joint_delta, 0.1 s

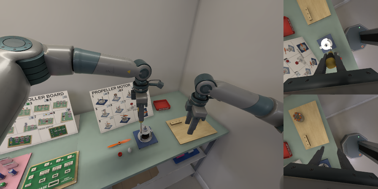R joints 65 63 -56 127 87 -105 -9, 468 -343 188, 0 0 -100, -94 35 0, 56. L joints 110 2 -107 91 -69 74 -15, 551 -102 236, -1 0 -100, -99 13 1, 29. Torso joints 773. Base. Camera 142 -21 666, 80 -17 -57, -20 -98 0

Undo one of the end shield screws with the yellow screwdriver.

R499500499500498501500500 L469507539500466538119490 T501 B500500500
